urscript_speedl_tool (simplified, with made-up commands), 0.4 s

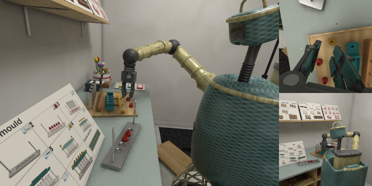R -46 336 862, -1 100 0, -97 -1 25, 32. Base. Camera 474, 3 35 94, 100 -8 0

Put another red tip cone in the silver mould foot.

speedl(in_tool([-0.192, 0.000, 0.058, 0.01, 0.02, -0.04]), a=5)
rq_move(182)
set_base([0.000, 0.000, 0.000])
